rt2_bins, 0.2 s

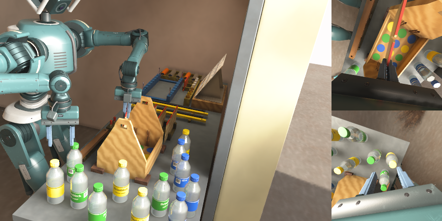R 316 -370 1008, 0 0 -100, -87 -49 0, 56. L 413 -11 979, -1 0 -100, 96 26 -1, 3. Base. Camera 801 -1150 1539, -17 90 -40, 96 24 12

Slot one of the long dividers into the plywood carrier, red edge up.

0 128 128 128 128 128 128 124 132 127 125 128 128 128 255 128 128 128
